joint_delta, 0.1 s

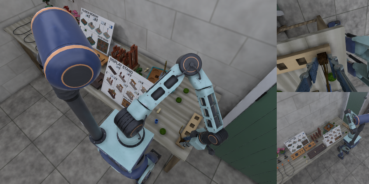R joints 14 57 -60 122 -118 -68 -22, 219 -262 58, 1 34 -94, -100 4 0, 31. Torso joints 381. Base. Camera -183 -208 1026, 46 33 -82, 58 -82 -1

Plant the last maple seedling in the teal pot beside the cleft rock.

R500500500500500500500470
